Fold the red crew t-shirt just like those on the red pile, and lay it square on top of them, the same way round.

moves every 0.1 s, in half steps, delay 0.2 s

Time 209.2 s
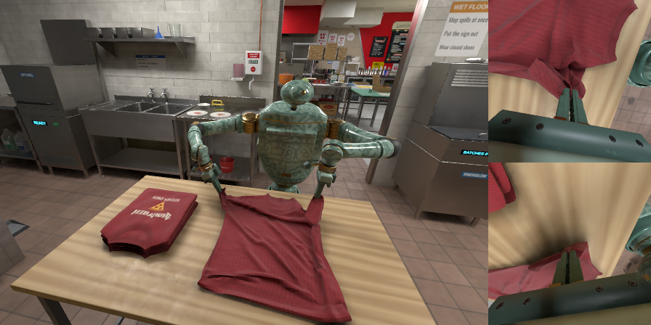C526 R472656482541591492516501599003e433601557 L584639452486599502523501597004e658590472

R495492504 L584504501503500514500
R495492504 L589510500504500515500
R497492505 L589516500504500515500
R497494505 L588522502503500514500
R497494505 L588528502502500511500
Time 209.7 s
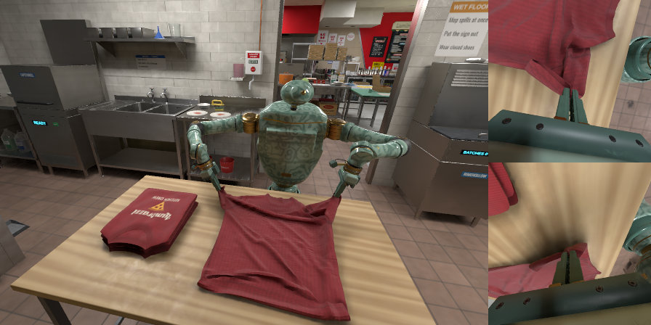C526 R471655483541591492516501599003e433600558 L605639452473596505523501597004e679594485

R497494505 L585532503503500509500
R498494503 L580536504503500509500
R498494503 L571536502503500509500
R498496503 L562534501502500508500
R498496503 L552532502501500506500
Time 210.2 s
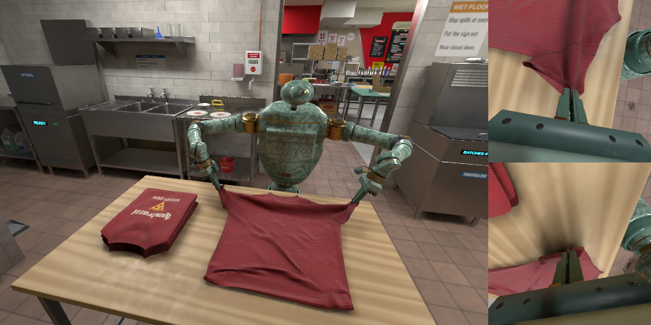C526 R470653484541591492516501599003e433599559 L626647452463592508523501597004e694597501

L530518501
L512506501
L502500501
L501500503500500500500
hold
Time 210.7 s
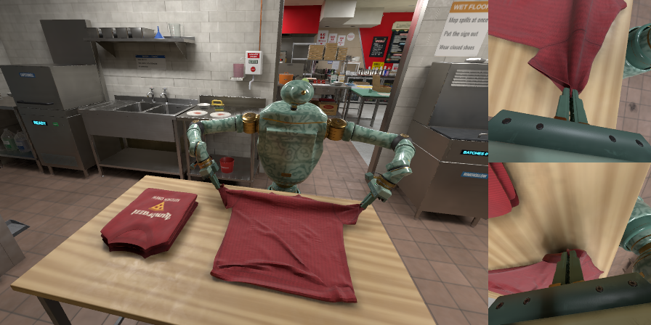C526 R470653484541591492516501599003e433599559 L635653452459591508523501597004e698598508

L500498500
hold
hold
L502498501
hold
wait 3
